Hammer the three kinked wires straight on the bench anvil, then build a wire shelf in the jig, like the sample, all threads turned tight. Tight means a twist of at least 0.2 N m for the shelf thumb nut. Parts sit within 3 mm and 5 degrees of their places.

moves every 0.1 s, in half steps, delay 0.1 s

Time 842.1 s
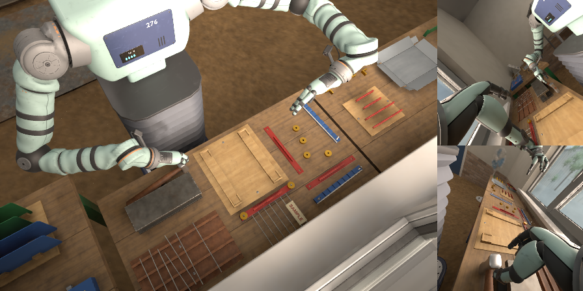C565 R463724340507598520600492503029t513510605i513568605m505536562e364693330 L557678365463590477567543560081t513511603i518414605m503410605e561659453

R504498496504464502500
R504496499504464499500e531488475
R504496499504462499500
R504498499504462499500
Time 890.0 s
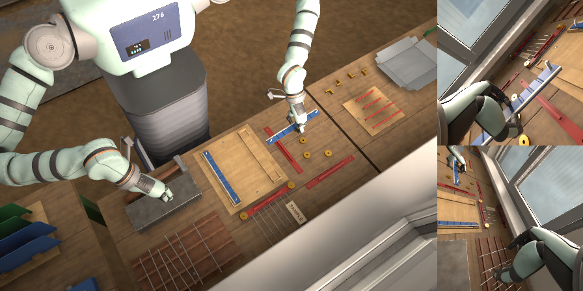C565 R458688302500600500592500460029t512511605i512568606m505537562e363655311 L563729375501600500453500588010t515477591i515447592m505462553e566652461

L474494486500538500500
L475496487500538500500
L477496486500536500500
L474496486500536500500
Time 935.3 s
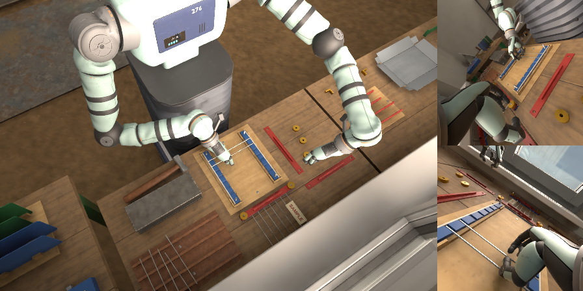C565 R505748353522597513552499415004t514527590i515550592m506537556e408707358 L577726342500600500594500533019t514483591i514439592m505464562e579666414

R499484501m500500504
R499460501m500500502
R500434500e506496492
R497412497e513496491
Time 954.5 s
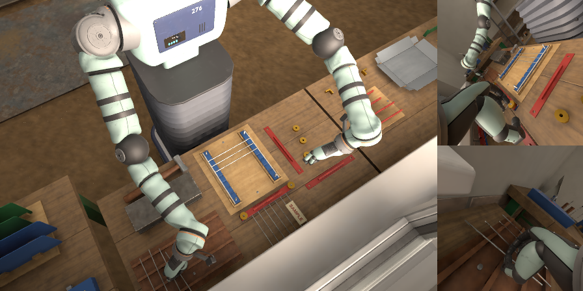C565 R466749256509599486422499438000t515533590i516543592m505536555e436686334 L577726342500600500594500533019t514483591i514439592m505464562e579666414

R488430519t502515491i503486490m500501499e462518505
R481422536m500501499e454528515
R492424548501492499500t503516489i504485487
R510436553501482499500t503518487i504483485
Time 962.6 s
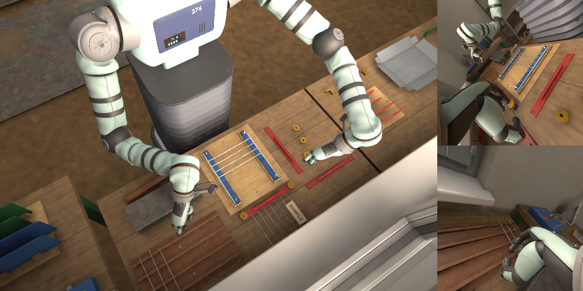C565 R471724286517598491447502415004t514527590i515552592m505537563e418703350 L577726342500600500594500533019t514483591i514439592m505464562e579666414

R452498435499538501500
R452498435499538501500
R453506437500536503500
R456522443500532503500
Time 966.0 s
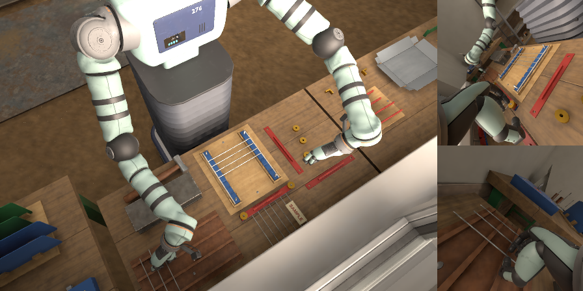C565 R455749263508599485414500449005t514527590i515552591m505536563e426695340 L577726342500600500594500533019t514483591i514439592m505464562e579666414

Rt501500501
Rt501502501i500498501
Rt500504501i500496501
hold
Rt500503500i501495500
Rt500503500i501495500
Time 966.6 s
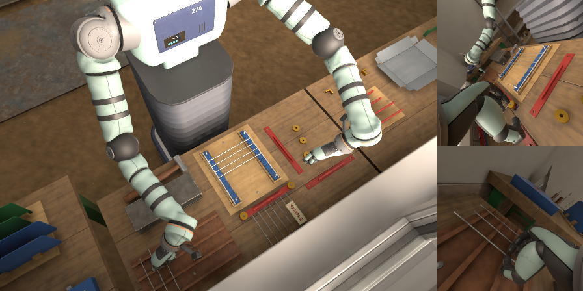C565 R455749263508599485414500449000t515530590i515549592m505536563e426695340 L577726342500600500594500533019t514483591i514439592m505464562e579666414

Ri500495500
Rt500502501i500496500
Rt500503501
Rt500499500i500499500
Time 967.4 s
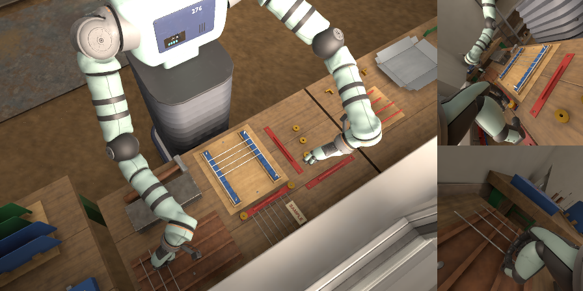C565 R455749263508599486414500449000t515533590i516543591m506537561e426695340 L577726342500600500594500533019t514483591i514439592m505464562e579666414

Rt503518488i504483487
Rm500500497
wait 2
Rm500500497
R498498504
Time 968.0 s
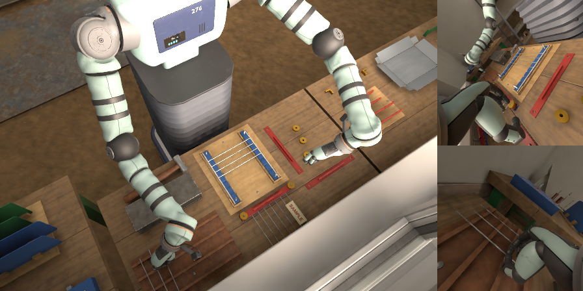C565 R455749263508599485414500449000t515533590i516543591m506537557e426695340 L577726342500600500594500533019t514483591i514439592m505464562e579666414

R498478504
R497452503e490498495
R495424507t502514491i503486490m500501498
R496408514500498500500
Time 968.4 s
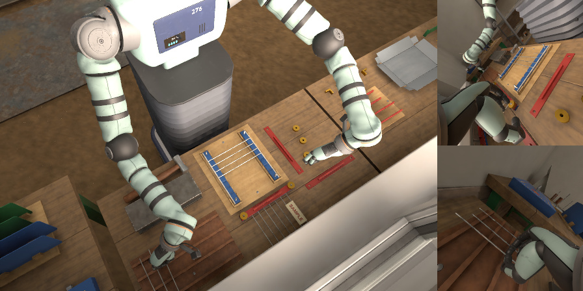C565 R455742263508599486414500449000t515533590i516543592m506537554e423696340 L577727342500600500594500533019t514483591i514439592m505464562e579666414

R509420527500488500500t502516489i503485488
R524444541500476500500t503518487i504484486
R537470550500470500500e486518521
R543490556500466500500
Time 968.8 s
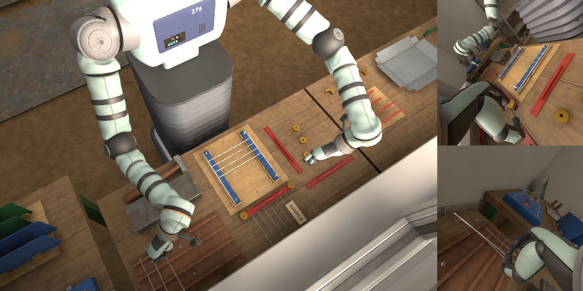C565 R458728268510599486419500441000t515533590i516543592m506538552e422699343 L577726342500600500594500533019t514483591i514439592m505464562e579666414

R542498559500464497500
R542498559500462497500
R544498557501462499500
R544498557501464499500e483506510
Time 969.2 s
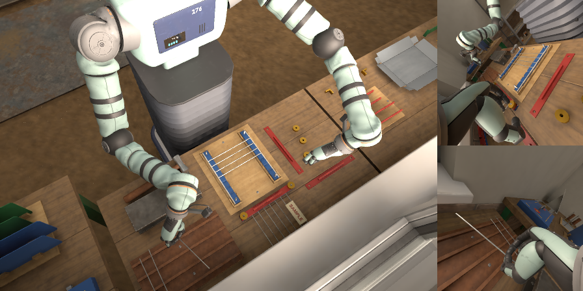C565 R469727282515598490441500419000t515533590i516543592m506538552e417704350 L577726342500600500594500533019t514483591i514439592m505464562e579667414

R544498557500464497500e481502506
R544496557500464497500e484502506
R542498559500464497500e488502505
R544498557500462497500e490500501
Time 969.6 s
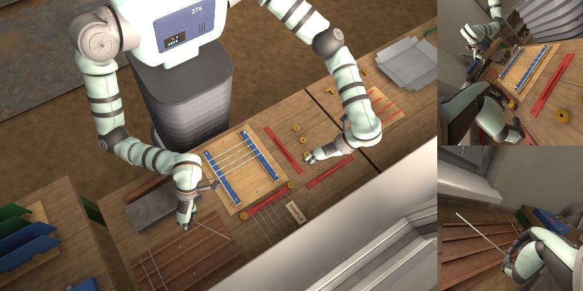C565 R478727294518598493463501407000t515533590i516543592m506538552e414704352 L577726342500600500594500533019t514483591i514439592m505464562e579666414

R544496557501462499500e492498497
R544498557501464499500
R543498556500464497500
R543496556500464497500
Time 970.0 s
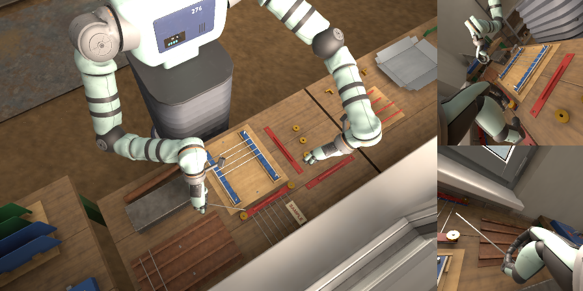C565 R489727308520598500494501400000t515533590i516543592m506538552e412705352 L577726342500600500594500533019t514483591i514439592m505464562e579666414

R543496556500464497500e502494487
R544496557500462497500e505492485
R544498557501462499500e508492488
R544498557501464499500e512492489
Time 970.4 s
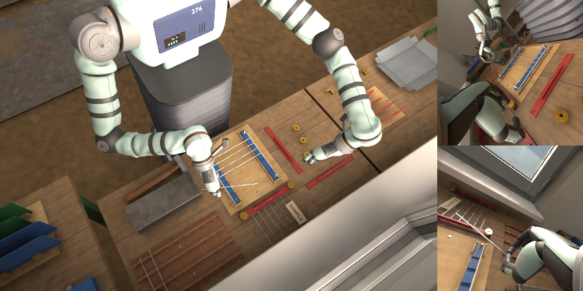C565 R499727321520598505522500403000t515533590i516543592m506538552e413703350 L577726342500600500594500533019t514483591i514439592m505464562e579666414

R543502556500464497500e513492488
R540510553500466497500e513494488
R532528541501474499500
R521544527501482499500
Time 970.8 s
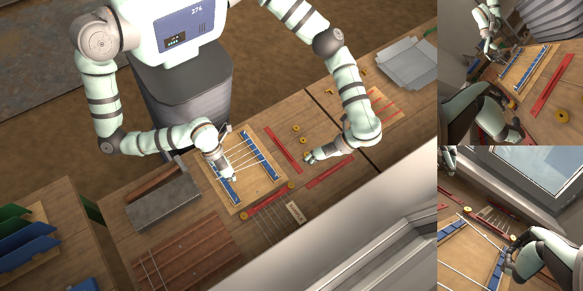C565 R509730333519598510547500412000t515533590i516543592m506538552e416703349 L577727342500600500594500533019t514483591i514439592m505464562e579667414

R509548513
R501548504
R499544501501498499500t502516489i503485488
R497538500t502512492i503488491
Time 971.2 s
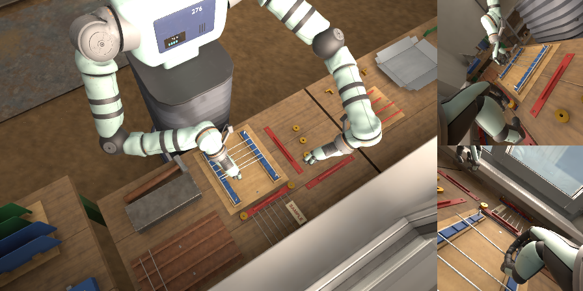C565 R511740335519598512552500414000t515533590i516543592m506538552e415703350 L577726342500600500594500533019t514483591i514439592m505464562e579667414

R497522500t501508496i502492495
hold
Rt501508495
hold
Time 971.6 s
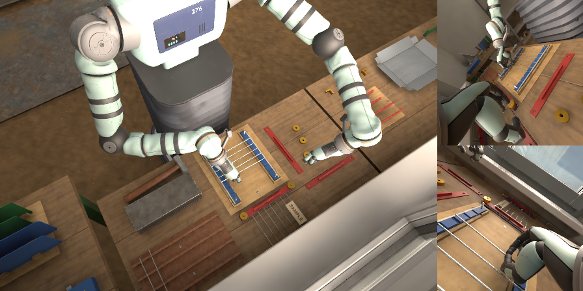C565 R511745335519597512552501415000t515533590i516543592m506538552e415704351 L577726342500600500594500533019t514483591i514439592m505464562e579667414

hold
R500502503497498500500
R503508506496496498500
R503510506497496500500
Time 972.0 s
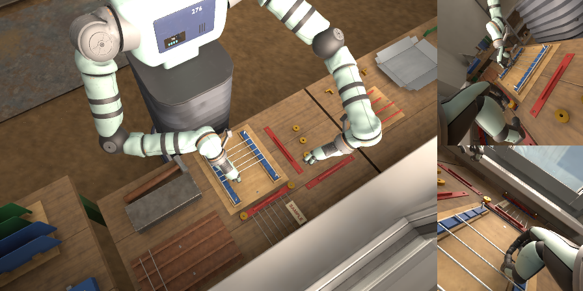C565 R511746335519597512553500415000t515533590i516543592m506538552e415704351 L577726342500600500594500533019t514483591i514439592m505464562e579667414

R500508503
R499504501
hold
hold
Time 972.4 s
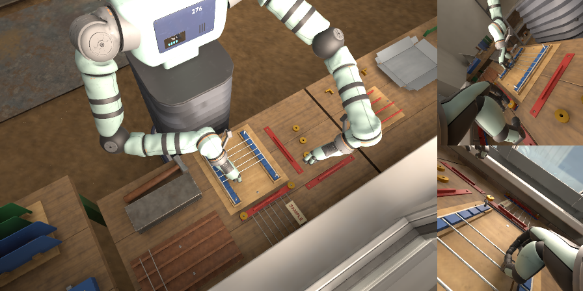C565 R511748336519598511554499416000t515533590i516543592m506538552e415704351 L577726342500600500594500533019t514483591i514439592m505464562e579667414

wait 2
Rt500504498i501496498
Rt500499500i500499500
Ri500501500
Rt500498500i500502500
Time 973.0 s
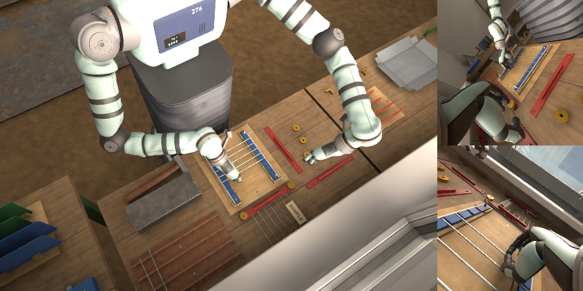C565 R511748336519598511554499416000t515532590i516543592m506538552e415704351 L577726342500600500594500533019t514483591i514439592m505464562e579667414

Rt500497500i500503500
Rt500496500i499504500
Rt500495500i499507500m500499504
Rt500498500m500499507
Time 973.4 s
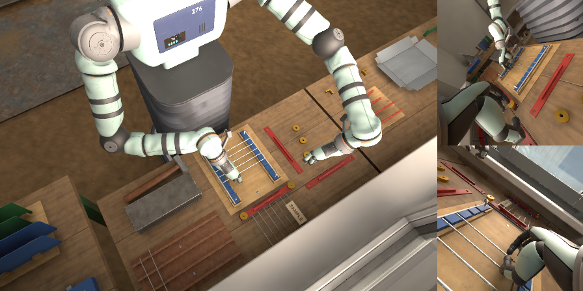C565 R511748336519598511554499416002t515528590i515548592m506537553e415704351 L577726342500600500594500533019t514483591i514439592m505464562e579667414

Rm500499507
Rm500500505
R499484501m500500504e500492492
R499464501e502490487
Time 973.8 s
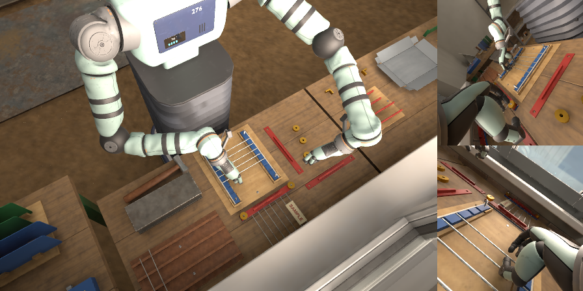C565 R511748336519598511554499416004t515527590i515552592m506536560e415704351 L577726342500600500594500533019t514483591i514439592m505464562e579667414

R499438499e502492487
R499416499e506492486
R489410488500508500500e505492487
R473420470500520500500e500496492
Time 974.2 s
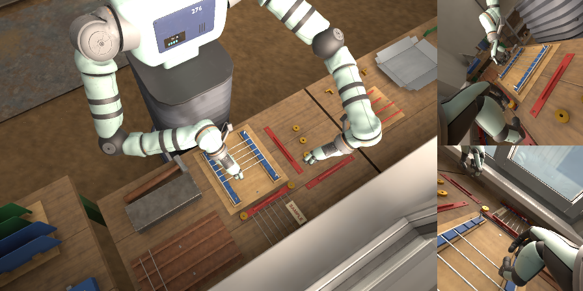C565 R511733335519598511554499416004t515527590i515552592m506536562e415702348 L577726342500600500594500533019t514483591i514439592m505464562e579666414

R461442457500528500500e493500498
R453472448500532500500e487502504
R450490442501534501500e484502506
R449496441500536503500e487502506
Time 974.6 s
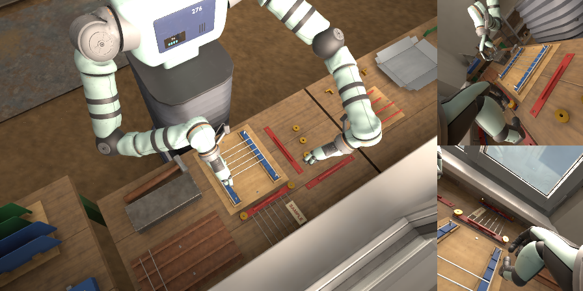C565 R502724325521597507534499406004t515527590i515552592m506536562e413702348 L577726342500600500594500533019t514483591i514439592m505464562e579666414

R450498442499536501500e490502507
R450500442499536501500e491504505
R450498442500536503500e496502504
R452498444500536503500e500502503
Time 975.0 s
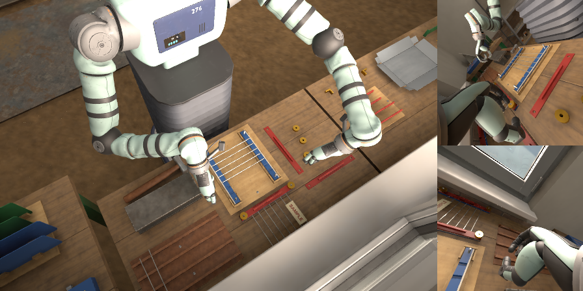C565 R490724310521598501504500400004t515527590i515552592m506536562e410703350 L577727342500600500594500533019t514483591i514439592m505464562e579666414

R452498444500536500500
R450498442500536500500
R452496444500536503500e506496495
R452498444500536503500e508494490
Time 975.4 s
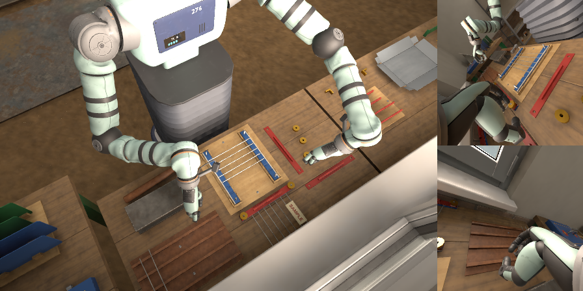C565 R479724297520598496477501403004t515527590i515552592m506536562e410703350 L577726342500600500594500533019t514483591i514439592m505464562e579666414

R452498444499536501500e510496491
R452496444499536501500e513494488
R452496444500536503500
R452496444500536503500
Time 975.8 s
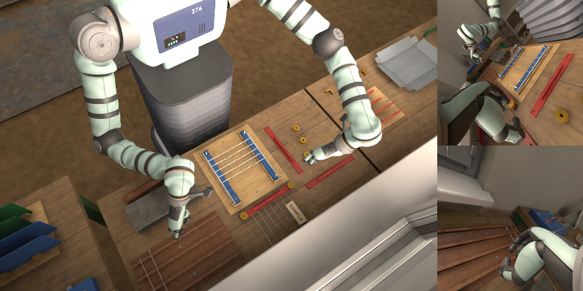C565 R470724285518598492454501411004t515527590i515552592m506536562e412702349 L577726342500600500594500533019t514483591i514439592m505464562e579666414

R452496444499536501500
R452498444499534501500
R453498443499534501500e516476470
R452498441500536500500e516472467
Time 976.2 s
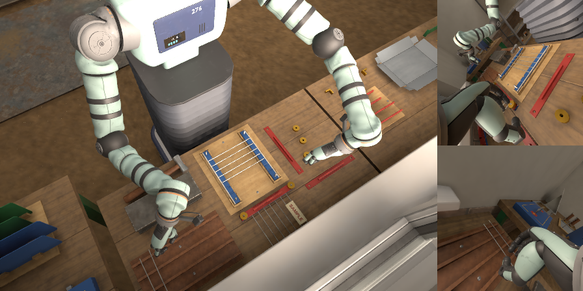C565 R459724272514598488432501427004t515527590i515552592m506536562e416700345 L577726342500600500594500533019t514483591i514439592m505464562e579666414

R454508447500534500500e516474470
R460528456500528503500e513476472
R472542469499520501500
R485548484499512501500
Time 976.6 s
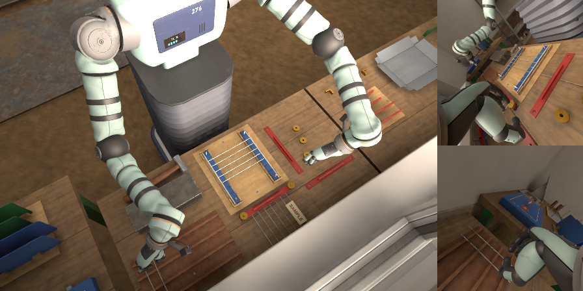C565 R450730260510598486416501446004t515527590i515552592m506536562e419694338 L577726342500600500594500533019t514483591i514439592m505464562e579666414

R493552495
R497552500
R499548501
R500540503
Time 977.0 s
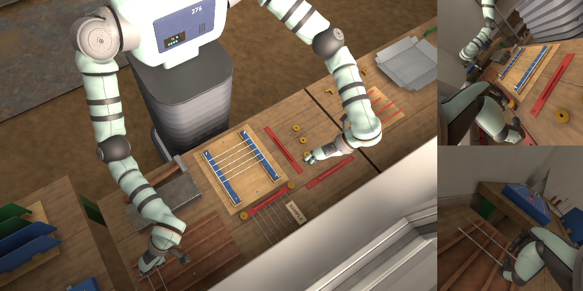C565 R449741259508599485415500448004t515527590i515552592m506536562e420694338 L577726342500600500594500533019t514483591i514439592m505464562e579666414

R500528503
R500510503
hold
hold
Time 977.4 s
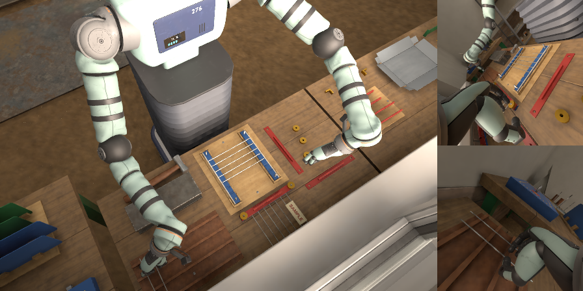C565 R449746259509599485415500448004t515527590i515552592m506536562e420694338 L577726342500600500594500533019t514483591i514439592m505464562e579666414

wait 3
R497504500499502499500t500499500
R496512498499504499500
R497512500
R499510501
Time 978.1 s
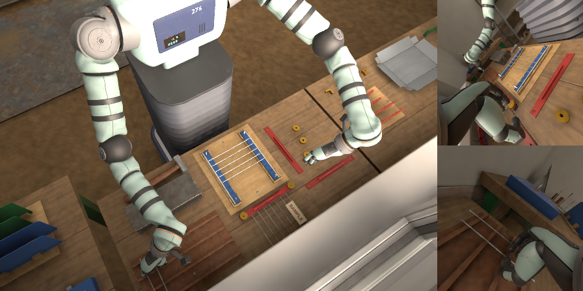C565 R448748259509598485414500449005t515527590i515552592m506536562e421693338 L577726342500600500594500533019t514483591i514439592m505464562e579666414

hold
hold
Ri500501501
Rt500500501
Rt500502501i500498501
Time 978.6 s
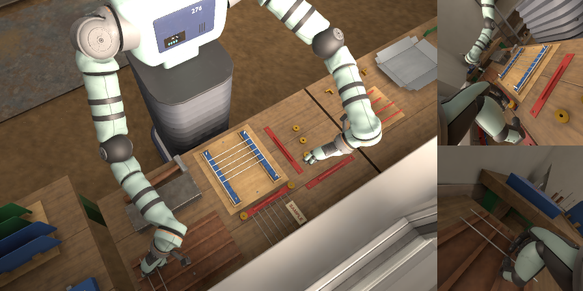C565 R448749258509598484414500449005t515527590i515552591m506536562e422693338 L577726342500600500594500533019t514483591i514439592m505464562e579666414

Rt500504501i500496501
Ri500495500
Rt500503500i501495500
Rt500503500i501495500
Ri501496500
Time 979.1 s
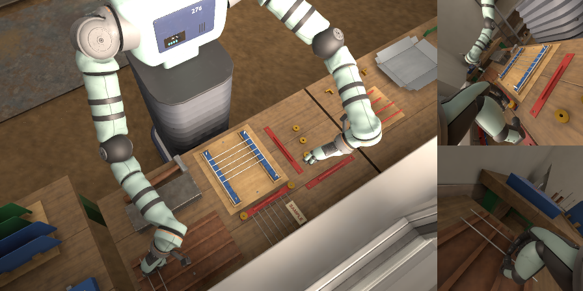C565 R449749258509598484414500449000t515530590i516547591m506536562e422693338 L577726342500600500594500533019t514483591i514439592m505464562e579666414

R497502503t500503501i500497500
Rt500503501
Rt500502499i500497499
Rt501509494i502491493m500500498
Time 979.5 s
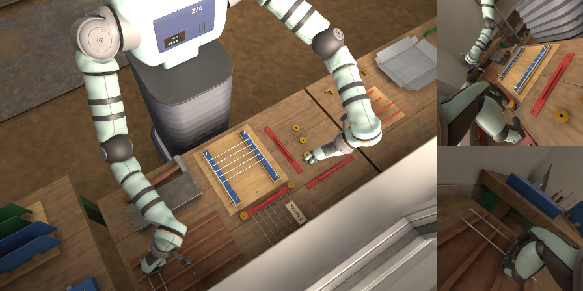C565 R449749258509598484414500449000t515533590i516544592m506536562e422693338 L577726342500600500594500533019t514483591i514439592m505464562e579666414

Rt502515490i503485488m500500497
Rt503517488i504484487
R497502503m500500497
hold
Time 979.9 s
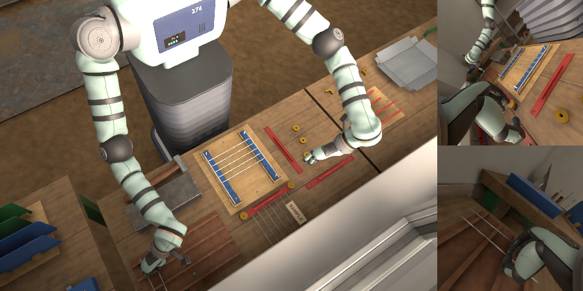C565 R449749258509598484414500449000t515533590i516543591m506536559e422693338 L577726342500600500594500533019t514483591i514439592m505464562e579666414

Rt502517489m500500497
hold
hold
Rm500500497
R497498503
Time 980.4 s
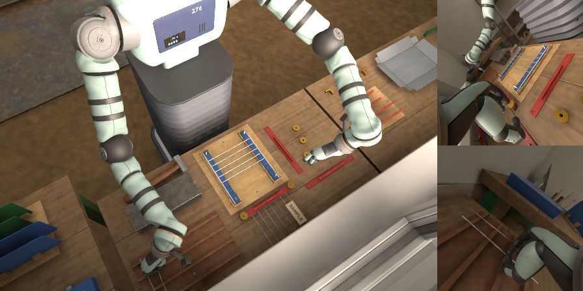C565 R449749258509598484414500449000t515533590i516543591m506536556e422693338 L577726342500600500594500533019t514483591i514439592m505464562e579666414

R497478503
R497452503e490496495
R501426504t502513491i503487490m500501499e489496494
R507410510500496500500t501510494i502490493e493500498
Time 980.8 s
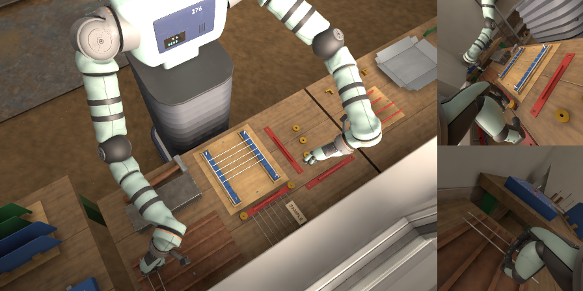C565 R448745258509598485414500449000t515533590i516543591m506536554e420693338 L577727342500600500594500533019t514483591i514439592m505464562e579666414

R521420527500484500500t501512493i503488492
R539442546500474500500t502513491i503487490
R548468556501468499500t502515490i504485489
R552488558501464499500t502517488i504484487
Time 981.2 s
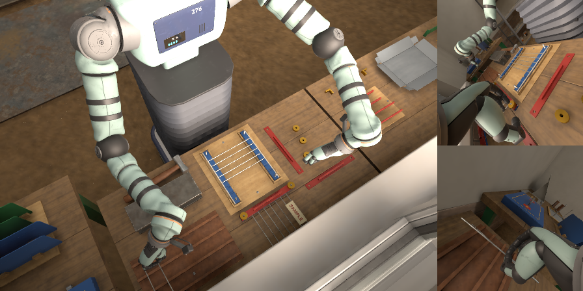C565 R453728264511598485420500440000t515533590i516543591m506537553e418696340 L577726342500600500594500533019t514483591i514439592m505464562e579666414

R554496559499462499500e485514519
R554498559499464499500e484510515
R551498559501464499500
R551498559501464499500
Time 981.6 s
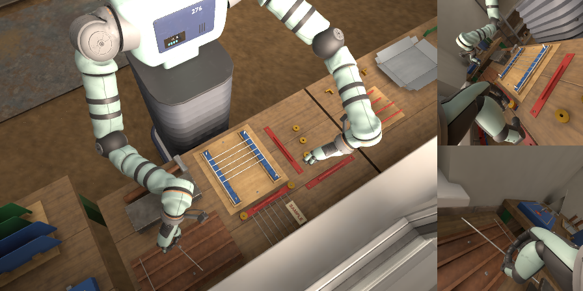C565 R466727277515598488440500420000t515533590i516543591m506537553e415700346 L577726342500600500594500533019t514483591i514439592m505464562e579666414

R552498558500464497500
R554498559500464497500e493502504
R552498558501464499500
R552498558501464499500
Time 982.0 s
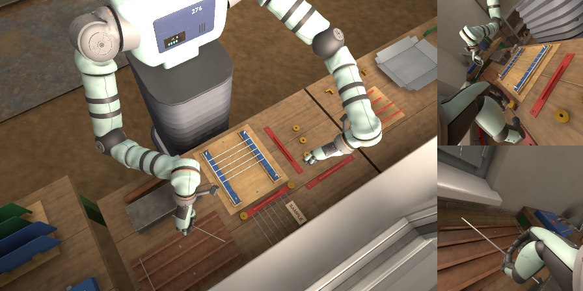C565 R479727292519598494467501406000t515533590i516543591m506537553e413702349 L577726342500600500594500533019t514483591i514439592m505464562e579666414

R552496558500462497500
R552496558500462497500t502515490i504485489e502496493
R552498558500464497500t502517488i504484487e506494492
R552498558501464499500e512496492
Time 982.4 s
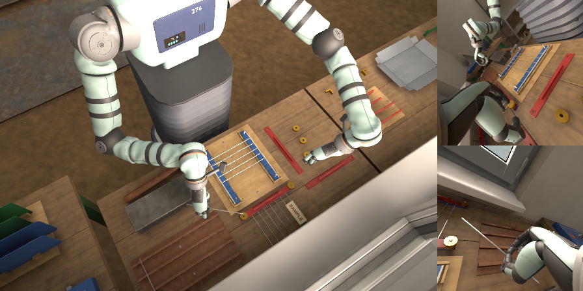C565 R491727304521598500495501400000t515533590i516543591m506537553e413702349 L577726342500600500594500533019t514483591i514439592m505464562e579666414

R552496558501464499500e515496492
R552496558500464497500e516494491
R554496556500464497500e517492490
R552498558500464497500e520492490
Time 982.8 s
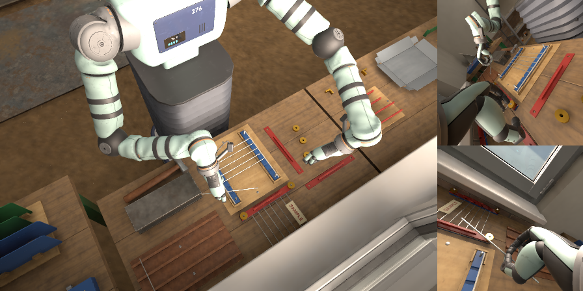C565 R502727316521598505519501402000t515533590i516543591m506537553e416702348 L577726342500600500594500533019t514483591i514439592m505464562e579666414

R551502556500464497500
R548512553501466499500
R536528540501474499500
R523542525500484497500
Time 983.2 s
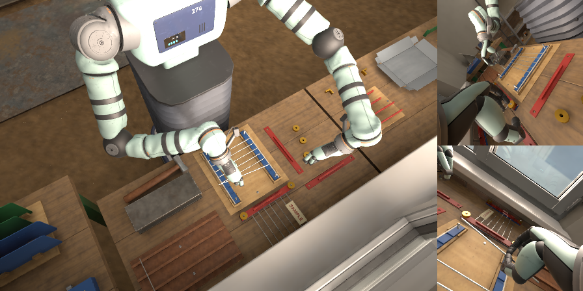C565 R515730329519598511547500412000t515533590i516543591m506537553e421701346 L577726342500600500594500533019t514483591i514439592m505464562e579666414

R509548513499492499500
R500548506
R499544501t502515489i504485488e499502501
R497538500t501511493i503488492m500501499e501500499
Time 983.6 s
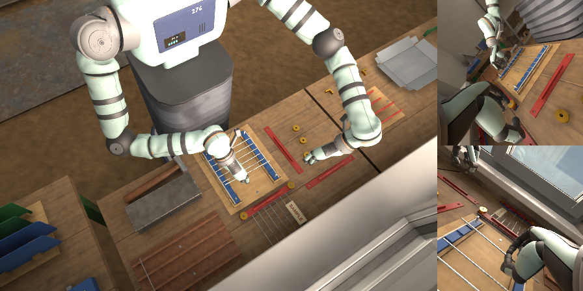C565 R517740332519598511552500415000t515533590i516543591m506537553e421702348 L577726342500600500594500533019t514483591i514439592m505464562e579666414

R497520500t500507496i502492495
R499504501
hold
hold
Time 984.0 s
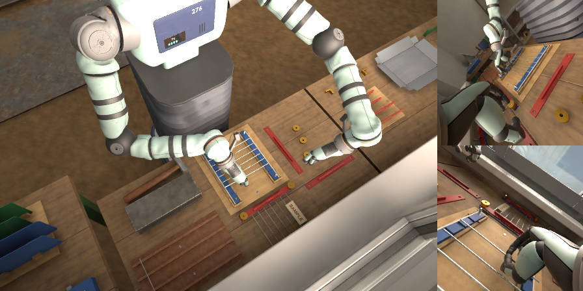C565 R517745332519597511552500415000t515533590i516543591m506538552e421702348 L577726342500600500594500533019t514483591i514439592m505464562e579666414

hold
R499502501501498499500
R499510501501494499500
R499512501
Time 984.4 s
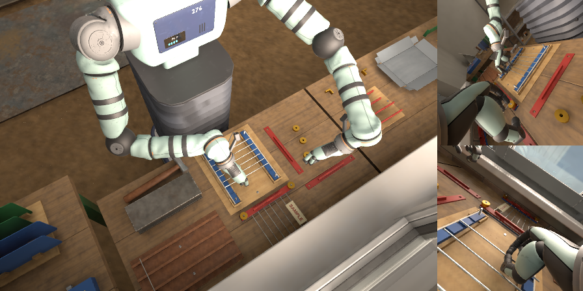C565 R517746332520597512553500415000t515533590i516543591m506538552e421702348 L577726342500600500594500533019t514483591i514439592m505464562e579666414

R499508501
hold
hold
Rm500500501
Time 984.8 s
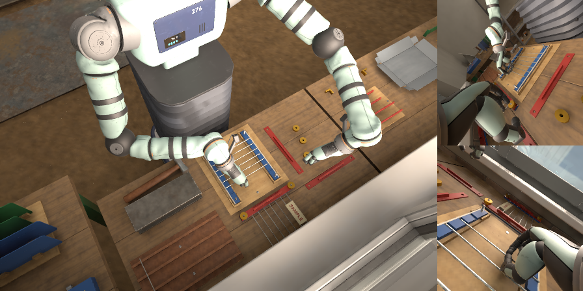C565 R517748332520597513554500416000t515533590i516543591m506538552e421702348 L577726342500600500594500533019t514483591i514439592m505464562e579666414

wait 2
R499496501500500497500
R499494501499500496500
R499496501
R499502501
